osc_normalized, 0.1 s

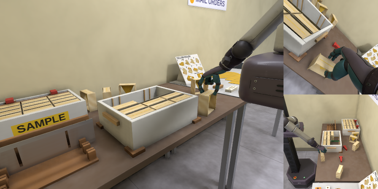R 419 -245 894, 3 0 -100, 99 14 3, 47, tips 15 16 124, 24 78 126, 6 78 125, -10 40 66, -21 39 59. Base. Camera 20 496 1145, 75 -59 -31, -63 -78 -5

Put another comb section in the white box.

[0.000, 0.000, 0.000, 0.000, 0.000, 0.000, 0.23, 0.000, 0.000, 0.000, 0.000, 0.000, 0.000, 0.000, 0.000, 0.000, 0.000, 0.000, 0.000, 0.000, 0.000, 0.000, 0.000, 0.000, 0.000]
